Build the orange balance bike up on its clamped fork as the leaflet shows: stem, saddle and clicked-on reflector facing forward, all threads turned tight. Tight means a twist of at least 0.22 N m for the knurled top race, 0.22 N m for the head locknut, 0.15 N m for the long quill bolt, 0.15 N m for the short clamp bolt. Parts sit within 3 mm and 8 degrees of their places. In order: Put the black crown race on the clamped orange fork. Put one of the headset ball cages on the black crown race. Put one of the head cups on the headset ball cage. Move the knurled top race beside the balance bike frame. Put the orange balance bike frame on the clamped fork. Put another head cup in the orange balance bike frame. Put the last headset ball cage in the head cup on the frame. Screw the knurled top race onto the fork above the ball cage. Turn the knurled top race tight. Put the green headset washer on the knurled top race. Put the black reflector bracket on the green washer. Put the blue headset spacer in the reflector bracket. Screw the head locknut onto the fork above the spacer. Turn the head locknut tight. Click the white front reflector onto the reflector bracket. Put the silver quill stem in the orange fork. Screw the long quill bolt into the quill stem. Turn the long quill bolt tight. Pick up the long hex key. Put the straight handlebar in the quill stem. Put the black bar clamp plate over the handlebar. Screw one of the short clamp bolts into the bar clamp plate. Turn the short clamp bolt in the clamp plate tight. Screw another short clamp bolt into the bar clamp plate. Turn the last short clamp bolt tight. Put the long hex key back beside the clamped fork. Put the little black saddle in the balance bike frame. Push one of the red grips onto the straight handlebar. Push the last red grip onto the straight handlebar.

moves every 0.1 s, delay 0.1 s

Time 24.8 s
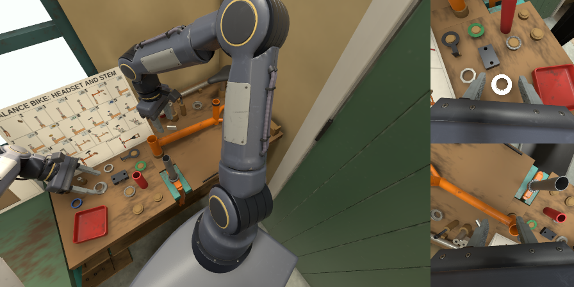C556 R454635364511599496462501407051e510541337 L391669326561579504507500400061e391580267

R498505533503517505500
R499503521502511503500
R499501509502505502500
hold
hold
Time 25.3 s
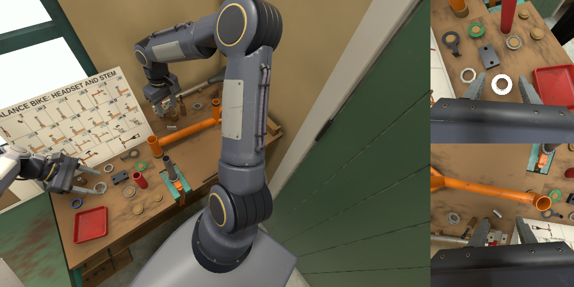C556 R453639383500600499434500425051e510544342 L391669326561579504507500400061e391580267

hold
hold
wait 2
R500499497 L500499498
hold
hold
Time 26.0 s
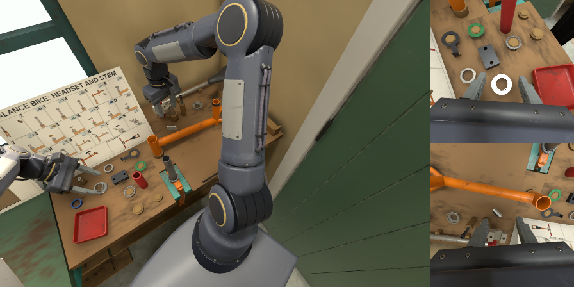C556 R453639383500600500434500425051e510544342 L391669325561579504507500400061e391580267

hold
L500506499
L500513499
L500517498
L500517498
L501515498
